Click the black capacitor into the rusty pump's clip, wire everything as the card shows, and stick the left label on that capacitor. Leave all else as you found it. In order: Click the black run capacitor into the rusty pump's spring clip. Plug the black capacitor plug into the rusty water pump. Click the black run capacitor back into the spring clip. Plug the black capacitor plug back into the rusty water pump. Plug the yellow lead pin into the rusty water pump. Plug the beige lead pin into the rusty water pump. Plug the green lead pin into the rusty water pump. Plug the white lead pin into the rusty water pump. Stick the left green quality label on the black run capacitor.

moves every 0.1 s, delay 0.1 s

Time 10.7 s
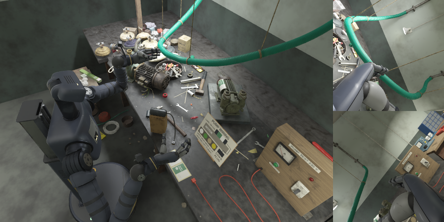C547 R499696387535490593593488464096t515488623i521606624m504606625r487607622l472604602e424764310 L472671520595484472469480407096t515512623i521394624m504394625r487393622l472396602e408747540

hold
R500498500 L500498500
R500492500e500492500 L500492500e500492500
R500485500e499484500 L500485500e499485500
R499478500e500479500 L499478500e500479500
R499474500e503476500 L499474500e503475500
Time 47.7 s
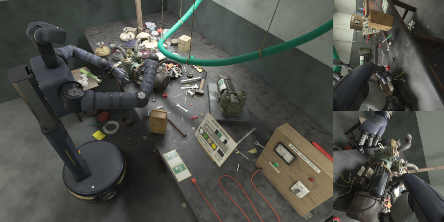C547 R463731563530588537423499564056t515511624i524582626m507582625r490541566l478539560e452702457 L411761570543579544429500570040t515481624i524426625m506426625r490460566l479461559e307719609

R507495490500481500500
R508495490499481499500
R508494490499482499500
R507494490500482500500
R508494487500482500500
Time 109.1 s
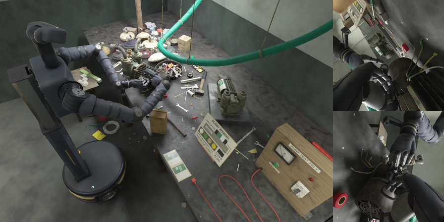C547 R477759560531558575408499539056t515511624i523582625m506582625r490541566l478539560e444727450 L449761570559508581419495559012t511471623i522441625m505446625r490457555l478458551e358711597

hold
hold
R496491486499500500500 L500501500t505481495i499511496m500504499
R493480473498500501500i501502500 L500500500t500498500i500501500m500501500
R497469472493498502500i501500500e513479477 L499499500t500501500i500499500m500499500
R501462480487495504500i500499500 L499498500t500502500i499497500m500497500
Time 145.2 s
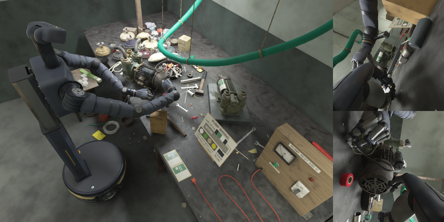C547 R495761557534546582417475549056t515511624i524582625m506582625r490540566l479539559e443726457 L461788545570567525430557542005t515467624i523448625m505446625r490457556l478458551e352734587

hold
hold
hold
L500501499e494508497
Le486518493
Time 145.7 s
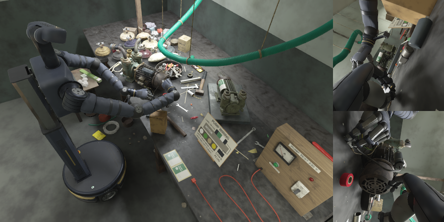C547 R495761557534546582417475549056t515511624i524582625m506582625r490540566l479539559e443726457 L461788545570567525430557542005t515467624i524448625m505446625r490457556l478458551e352735587

Le482523490
Le482523488
Le483523486
Le484522484
L500500500e485520483
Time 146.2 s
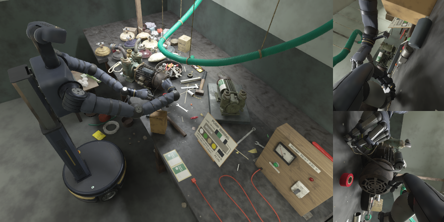C547 R495761557534546582417475549056t515511624i524582625m506582625r490540566l479539559e443726457 L461788545569568525429557542005t515467624i524448625m505446625r490457556l478458551e342747580

Le486518482
Le488517481
Le490515482
Le491513483
Le493512483
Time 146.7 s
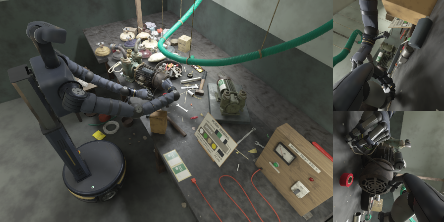C547 R495761557534546582417475549056t515511624i524582625m506582625r490540566l479539559e443726458 L461788545569567525430557542005t515467624i524448625m505446625r490457556l478458551e337755570

Lt500476491e494510484
Le495509485
L499500500t500488496i499505498m500505498
L499500500t500501500i500501500m500501500
L498499501t500502500i500499500m500499500
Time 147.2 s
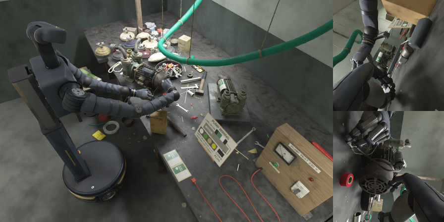C547 R495761557534546582417475549056t515511624i524582625m506582625r490540566l479539559e443726457 L461788545570567525430557542006t515468624i524448625m505445625r490457556l478458551e334759565

L498499501t500502500i500497500m500497500
L498499501t500502500i500496500m500496500
Lt500506500i500488500m500491500r500501502l500501501
L499498501t500513500i500481500m500483500r500500504l501502505
L498498502t500511500m501485500r500501505l500501504
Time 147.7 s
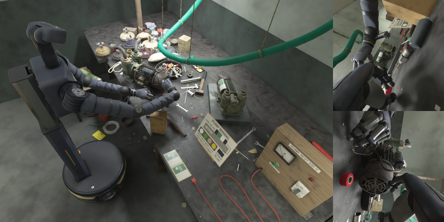C547 R495761557534546582417475549056t515511624i524582625m506582625r490540566l479539559e443726457 L460787546569567525430557542019t515473624i524439625m505438625r490457557l478459551e333758566

L496492502499500501500t501510500i500490500r500503505l501502504
L492482501498500503500t501508500r500503504l501501504
L493479500496500507500t501502500r500502503l501501504
L498487499494500513500t500498500r500500502
L502494499493501516500r500500502
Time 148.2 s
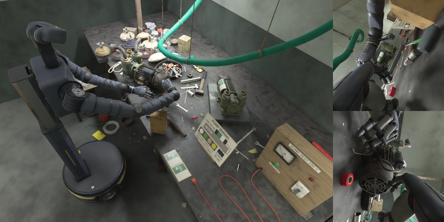C547 R495761557534546582417475549056t515511624i524582625m506582625r490540566l479539559e443726457 L457781546564574522425553540043t515484624i524426625m506426625r490460564l479461558e337750579

L503496499492501517500l500500501
L503496500492501517500t500499500
L503496499492501517500r500499501
L503496499491500517500
L503495499491500517500
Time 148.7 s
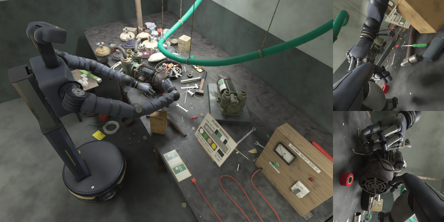C547 R495761557534546582417475549056t515511624i524582625m506582625r490540566l479539559e443726457 L458780545537592509412532535041t515481624i524426625m506426625r490460566l479461559e350733589

L504496499492501517500
L504497500492501517500
L503497499492501515500
L502497499493500514500
L502498499494500512500
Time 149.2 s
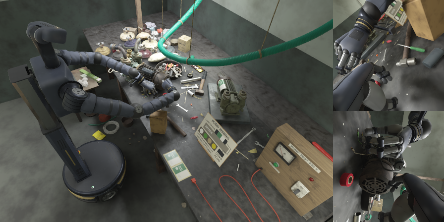C547 R495761557534546582417475549056t515511624i524582625m506582625r490540566l479539559e443726457 L459778544508600494406509532041t515481624i524426625m506426625r490460566l479461560e361721589

L502498500495500509500
L501499499497500506500
hold
L500499500
hold
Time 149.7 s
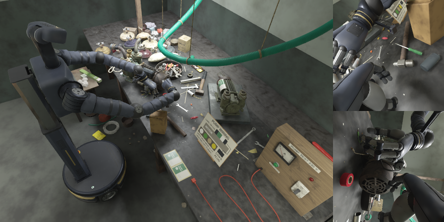C547 R495761557534546582417475549056t515511624i524582625m506582625r490540566l479539559e443726457 L459778544496599488405500532041t515481624i524426625m506426625r490460566l479461560e365720587

hold
R495495496496496498500t500508500i500491500m500492500 L492489497t500498500i500501500
R490490492492492496500t500512500i500488500m500488500e508489485 L483477496500499500500t500491499i499504500m500504500r500500498l500500499
R486485489489490494500t500512500i500489500e512484482 L476472501500494500500t500497500i500501500m500501500r500500499l501500500
R483485487487489493500t501510499i500496500m500496499 L473474508499489500500t501490498i499505499m500505499r500500498l500500498
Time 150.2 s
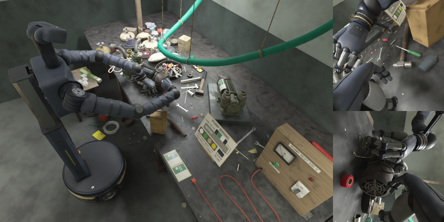C547 R493759555530551580412483544038t515519624i524573625m506573625r490540566l479539559e446722452 L454771543496599488405500530034t515477624i523428625m506427625r490460565l479461559e360717593

R478487487487489494500t500501500i500498500m500498500 L475478514499486500500t500503500i500499500m500500501r500500501l500500501
R472493487487490494500t501507498i500495499m500495499 L477482516499485500500t500503501m500500501
R463504488491493496500t502521494i499488497m500488497r500500498l500501498 L478483516499485500500
R454513489496497499500t500505499i500498499m500498499r499500500l500501500e497508469 L479484515499485501500
R451520491499497498500t499493502i500504501m500504501l500500501e495510470 L481486514500486501500t500501500
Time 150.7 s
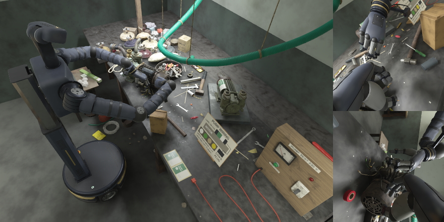C547 R476757548524565573405500531011t516537621i523563624m506563623r490540565l479539558e449720439 L441760551501599486400501503035t515478624i523428625m506428626r490460566l479461560e347715602

R456521494501496494500 L484488512500488500500
R471519499502494489500r500500501 L488491510500491500500
R485515503502491486500 L491493507500493501500
R491514504502490485500 L495496504
R492514504503490484500 L499499501500499500500
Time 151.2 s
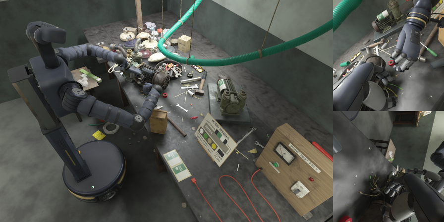C547 R459766547527558577404517521029t515525624i523569625m506569625r490540566l479539560e446724433 L434754556503599486401501484036t515479624i523428625m506428626r490460566l479461560e342713605

R492513504503491484500
R492513505502491484500
R491513505502491484500
R492513505503491484500
R493512504502491485500e499501502
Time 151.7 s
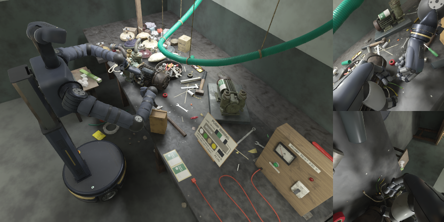C547 R455773549529546584411546506029t515525624i523569625m506569625r490540566l479539560e445727434 L434754556503599486401501484036t515479624i523428625m506428626r490460566l479461560e342713605

R494510503502493487500e500500502
R496507502502495490500
R496506501501496493500
R498503501
R499501500500499499500
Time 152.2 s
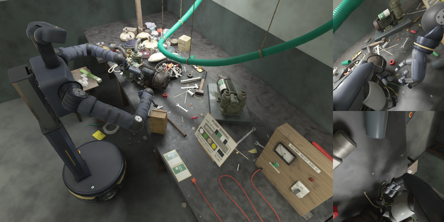C547 R452777551527537589422562498029t515525624i523569625m506569625r490540566l479539560e445727435 L434754556503599486401501484036t515479624i523428625m506428626r490460566l479461560e342713605

R500500500
hold
R500500501
R502502504
R503504508
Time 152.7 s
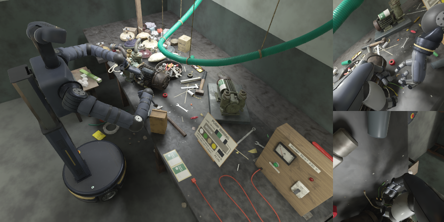C547 R453778552527537589422562498029t515525624i523569625m506569625r490540566l479539560e445728436 L434754556503599486401501484036t515479624i523428625m506428626r490460566l479461560e342713605

R503505511
R504505511
R504504511
R503504510
R501502506
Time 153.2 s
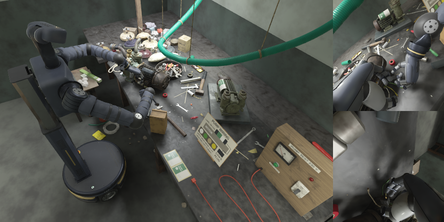C547 R454781558527537589422562498029t515525624i523569625m506569625r490540566l479539560e444729442 L434754556503599486401501484036t515479624i523428625m506428626r490460566l479461560e342713605

hold
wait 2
R500500500t500506500i500496500m500496500
hold
Ri500496500m500496500
Rt500504500i500496500m500496500
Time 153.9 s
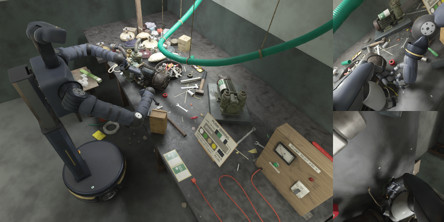C547 R455781558527537589422562498021t515530624i523566625m506565625r490540566l479539560e444729443 L434754556503599486401501484036t515479624i523428625m506428626r490460566l479461560e342713605

Rt500504500i500496500m500496500
Rt500504500i500496500m500496500
Rt500504500i500496500m500496500
Rt500505500i500495500m500496500
Rt500501500i500499500m501500500
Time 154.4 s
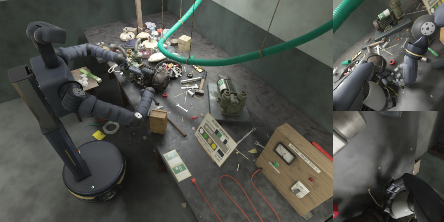C547 R454781558527537589422562498012t515534625i524561626m506560625r490540566l479539560e444730443 L434754556503599486401501484036t515479624i523428625m506428626r490460566l479461560e342713605

Rt501510496i499497498m500497498r500500499l500500499
Rt502518493i499493497m500493496r500500497l501500497
Rt503523491i498489496m499490495
Rt502521492r500500497l501501497
Rm499490496r500500497l501501497
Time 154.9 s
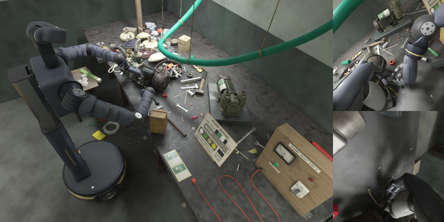C547 R454781558527537589422562498009t515536624i523560625m506560625r490540564l479539557e444729443 L434754556503599486401501484036t515479624i523428625m506428626r490460566l479461560e342713605

hold
Rr500500497l500500498
hold
Rr500501497l500500498
hold
R500500498499501496500
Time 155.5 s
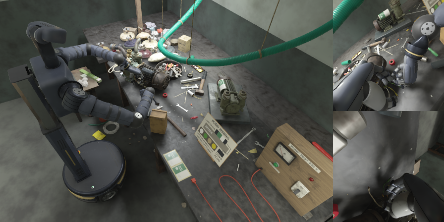C547 R454781558527537589422562498009t515536624i523560625m506560625r490540559l479540553e444729443 L434754556503599486401501484036t515479624i523428625m506428626r490460566l479461560e342713605

R499500494499502489500r500501498l500501499
R497500491499503484500
R496500489499503483500
R496499490499503483500r500501499l500501499
R496500490499504482500
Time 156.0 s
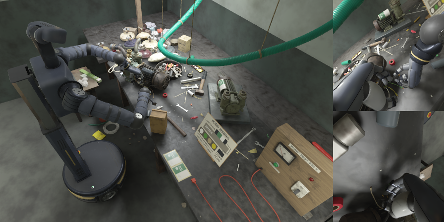C547 R454781554539531587439579499009t515536624i523560625m506559625r490542557l478541552e445728437 L434754556503599486401501484036t515479624i523428625m506428626r490460566l479461560e342713605

R496500490499504482500
R497499490499503482500
R498499490499503482500
R498500490499504482500
R497500490499504482500
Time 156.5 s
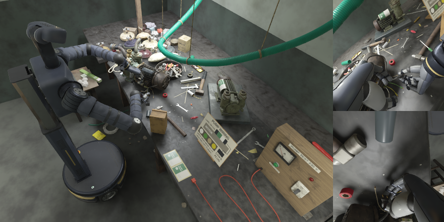C547 R453780549552517583469595500009t515536624i523560625m506559625r490542556l478542551e440735434 L434754556503599486401501484036t515479624i523428625m506428626r490460566l479461560e342713605

R497500490499503482500
R497500491499503483500
R497500492499503486500
R498500494500502490500
hold
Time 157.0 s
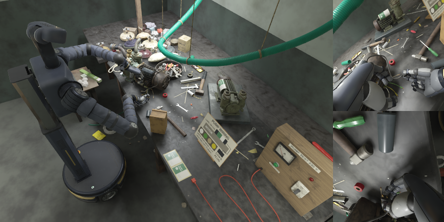C547 R452779544560502580498600499009t516536624i523560625m506559625r490542556l478542551e435741432 L434754556503599486401501484036t515479624i523428625m506428626r490460566l479461560e342713605

hold
hold
L512508494498500501500
L526517488497500501500
L532522485497499501500
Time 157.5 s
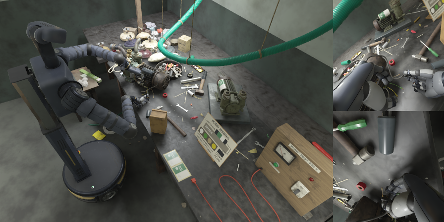C547 R451779544560500580500600500009t516535624i523560625m506559624r490542556l478542551e435741432 L437757555502599484401500484036t515479624i523428625m506428626r490460566l479461560e346716602

Rt500521491m500492496r499501500 L532522485497499501500
L526518487497499501500
L519515490
L511513493
L506512496
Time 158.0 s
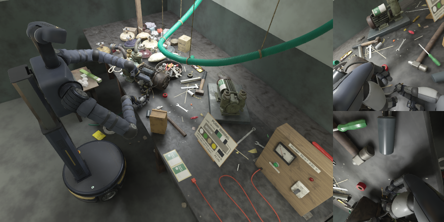C547 R452779544560500580500600500009t515535624i523559625m506558624r490543556l478542551e435741432 L451767548500598480401497483036t515479624i523428625m506428626r490460566l479461560e357721593

L503512497
L501512497e501503497
L500512496499500500500e501502498
L501511496
L501512497
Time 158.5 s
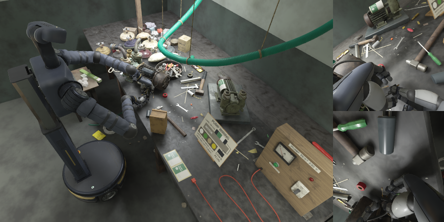C547 R452779544560500580500600500009t515535624i523559625m506558624r490543556l478542551e435741432 L453774546500598479402497483036t515479624i523428625m506428626r490460566l479461560e358723591

L501511497
L500507498
hold
hold
Lt500496500i500503500m500505500
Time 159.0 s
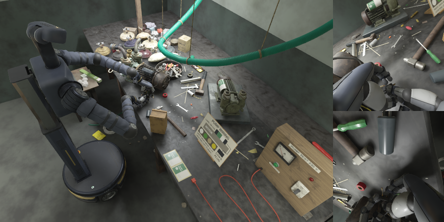C547 R452779544560500580500600500009t515535624i523559625m506558624r490543556l478542551e435741432 L453778545500598479401497483036t515479624i523428625m506428626r490460566l479461560e358724590

Lt500495500i500504500m500506500
Lt500495500i500504500m500506500
Lt500496500i500504500m500506500
Lt500496500i500504500m500506500
Lt500496500i500504500m500506499
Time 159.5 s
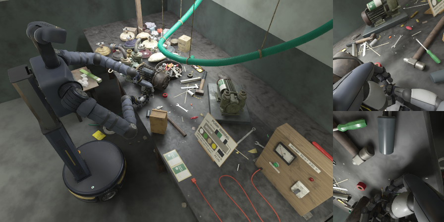C547 R452779544560500580500600500009t515535624i523559625m506558624r490543556l478542551e435741432 L453778545500598479401497483023t515473624i523433625m506436626r490460566l479461560e358724590

Lt500496500i500504500m500501499
Lt500501500i500504500
Li500504500
Lt501486496i499505498m500508497r500500499l500500499
Lt503472490i498512496m500514494r500500497l501500497
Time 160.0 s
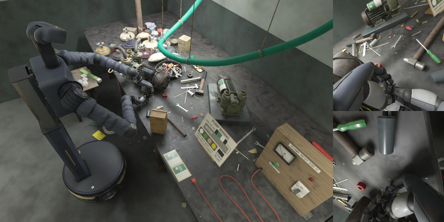C547 R451779544560500580500600500008t515535624i523559625m506558624r490543556l478542551e435741432 L453778545500598479401497483020t515472625i524437626m506437625r490460566l479461560e358724590

Lt504462483i498517493m499519491
Rt500522491m500493497 Lt504464484r500500497l501499497
Li497518493r500500497l501500497
hold
Lr500500497l500500498
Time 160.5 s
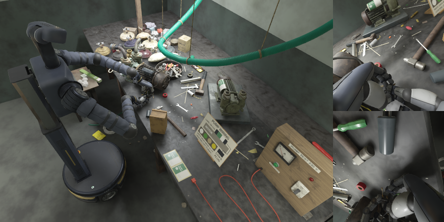C547 R452779544560500580500600500009t515535624i523559625m506558624r490543556l478542551e435741432 L453778545500598479401497483016t515469624i523437625m505438625r490460561l479461555e358724590

hold
Li499518493m500519491r500499497l500500498
hold
Lr500499498l500499498
Rt500520493i499491497m499494498
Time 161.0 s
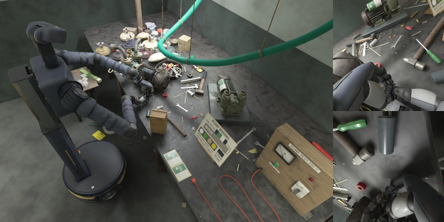C547 R452779544560500580500600500009t515535624i523559625m506559624r490543556l478542551e435741432 L453778545500598479401497483016t515469624i524438625m508438625r491459558l479461553e358724590

R499500499t500509497i500496499m500497499 Li497517493r499499498
R498500499t500499500i500501500m500500499
R498500498t500498500i500502500m500502500 Lr499499499l500499499
R498500498t500498500i499503500m500503500
R498500498t500497500i500504500m500504500
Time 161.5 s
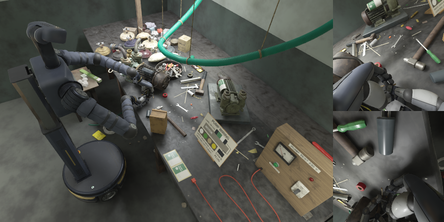C547 R451779543560500580500600500013t515532624i523561625m506560624r490543556l478542551e434741431 L453778545500598479401497483016t515469624i525438625m508438626r490458556l478459551e358724590

R498500497t500494499i500505500m500505500r500499502l500499501 Li496516494m497520490r500499500
R493498488t500494499i501504500m500505500r500500504l501498505
R486496476499500502500t500496500i500503500m500503501r500499504l500499504
R494488474497499507500m500502501r501497504l501498504
R510477480495499513500t500500501r500498504l501498503
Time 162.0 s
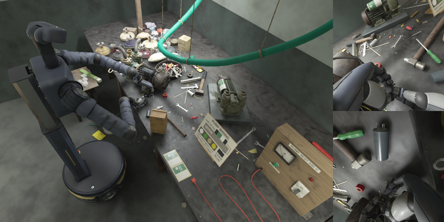C547 R447778536560503580497600498026t515526624i523567625m506567625r490542560l478540555e435738424 L453778545500598479401497483016t515468624i523437625m506438626r490457556l478459551e358724590

R521471487494499517500r500499505l501499503
R524470490494498518500
R524471492495498518500i501500500l500500501
R522473494497500518500l500500501
R519480499499503518500 Lt506466484m499521489
